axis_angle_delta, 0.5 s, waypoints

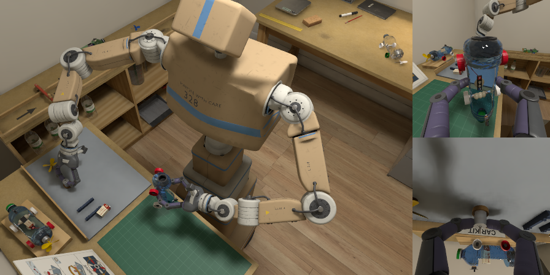R 524 -369 26, 50 2 -87, -3 100 0, 17, tips 0 -19 129, 0 15 130. L 370 5 125, 17 -96 -21, -98 -18 4, 45, tips 0 33 146, 0 -28 146. Base. Camera 710 410 1087, -50 -34 -79, -56 83 0

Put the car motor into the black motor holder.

right position: -0.8 1.8 6.3; rotation: 0.01 0.22 0.97 0.9; gripper: 0.3; thumb: 0.0 0.7 -0.3; index: 0.0 -1.1 -0.6
left position: 0.0 0.0 -0.1; rotation: 0.38 -0.92 0.12 0.9; gripper: 3.0; thumb: 0.0 -1.7 -0.4; index: 0.0 2.4 -0.8
base: 0.0 0.0 0.0
